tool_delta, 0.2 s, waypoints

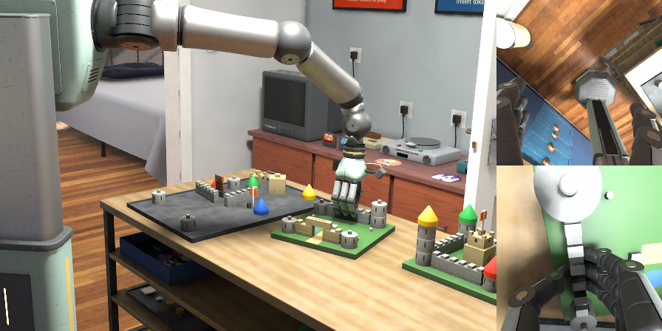R 279 569 1641, -5 100 -7, -58 -8 -81, 10, tips 0 -16 144, 23 11 147, 0 11 146, -23 11 146. L -684 189 1934, 0 100 0, 99 0 -11, 126, tips 0 76 145, 23 -74 147, 0 -74 147, -23 -74 147. Base. Camera 613, 0 26 96, 100 -1 0

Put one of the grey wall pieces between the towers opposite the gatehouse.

R500500500500500500502t500499500i500501500m500501500r500501500 L500501499 B500500500
